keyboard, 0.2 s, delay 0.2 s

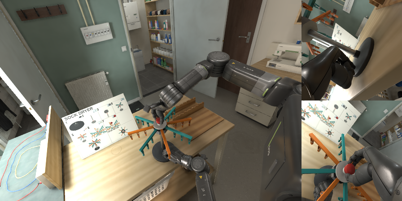R -28 489 534, 0 100 0, -47 0 88, 26, tips 15 26 124, 24 66 125, 6 67 125, -10 43 56, -22 42 51. L -16 738 479, -65 74 19, 37 52 -77, 0, tips 21 -44 80, 17 -51 125, 6 -43 75, -10 -40 66, -22 -38 60. Base. Camera 758, -8 56 82, 99 15 0

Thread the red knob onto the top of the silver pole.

R> r2 i5 j3 z4 thumb 0 -1 0 index 1 3 0 middle 0 4 0
